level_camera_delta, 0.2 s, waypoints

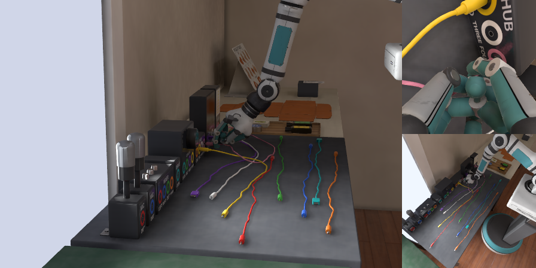R 57 483 2022, -63 77 13, -3 -20 98, 19, tips 0 19 117, 7 -1 144, 0 11 147, 17 -14 97, 23 8 75. Base. Camera 519, 0 21 98, 100 0 0

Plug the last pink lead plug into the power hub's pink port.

R495500501500500500506t500509483i493516491m501477488r495497497l496498518
